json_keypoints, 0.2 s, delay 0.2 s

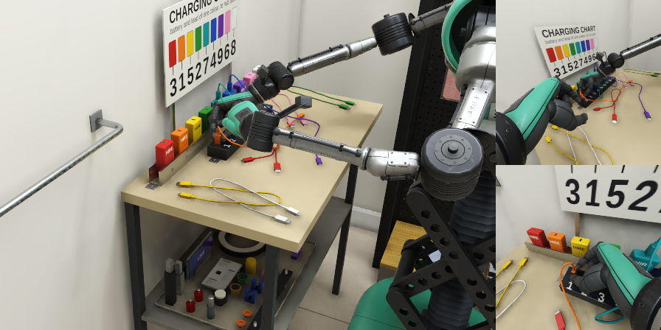R 620 156 51, 2 61 -79, 100 5 6, 3, tips 17 35 124, 15 60 126, 6 45 62, -10 43 56, -22 42 50. L 464 301 162, 7 -62 -78, -79 45 -42, 14, tips 15 -26 124, 15 -68 125, 6 -44 74, -10 -40 66, -22 -39 60. Base. Camera 32 1378 744, 33 -80 -50, -92 -40 4
{"right": {"points": [618.0, 82.6, 145.9, 608.5, 155.6, 50.5, 631.3, 156.7, 51.8], "thumb": [16.9, 34.7, 123.9], "index": [15.4, 60.3, 126.1], "middle": [6.4, 44.9, 62.2], "ring": [-9.9, 43.0, 55.8], "little": [-21.8, 41.7, 50.5]}, "left": {"points": [455.6, 374.8, 255.7, 450.3, 308.4, 154.5, 477.2, 292.9, 169.0], "thumb": [15.3, -26.3, 124.5], "index": [15.3, -67.6, 125.3], "middle": [6.2, -43.6, 74.0], "ring": [-9.6, -40.2, 66.2], "little": [-21.7, -39.0, 60.1]}, "base": [0.0, 0.0, 0.000]}

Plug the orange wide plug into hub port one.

{"right": {"points": [617.1, 79.9, 153.6, 604.3, 152.7, 58.0, 632.9, 154.0, 59.5], "thumb": [17.6, 29.9, 123.9], "index": [15.6, 65.0, 125.6], "middle": [6.4, 44.9, 63.2], "ring": [-10.1, 43.2, 55.7], "little": [-21.5, 41.7, 50.4]}, "left": {"points": [455.7, 375.1, 255.7, 450.6, 308.5, 154.6, 477.2, 293.2, 168.9], "thumb": [15.2, -26.4, 124.5], "index": [14.6, -66.9, 125.2], "middle": [6.6, -43.6, 74.1], "ring": [-9.7, -40.2, 65.3], "little": [-21.6, -39.0, 60.0]}, "base": [0.0, 0.1, 0.000]}
